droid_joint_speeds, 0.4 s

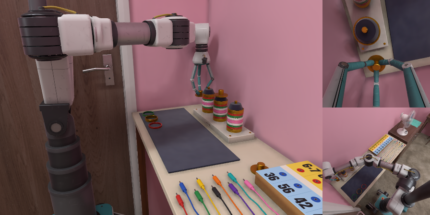R joints 93 -12 -92 56 90 -88 -70, 646 200 95, 0 0 -100, -73 68 0, 16, tips 0 -13 199, 12 7 199, -13 8 199. Torso joints 298. Base. Camera 170 -869 416, 23 92 -32, 97 -25 -4

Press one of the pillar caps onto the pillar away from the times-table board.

[0.21, 0.42, 0.13, 0.48, 0.16, -0.19, 0.12, 0.99, 0.000, 0.000, 0.000, 0.000, 0.000, 0.000, 0.000, 0.000, 0.000, -0.002, 0.000, 0.000, 0.000]
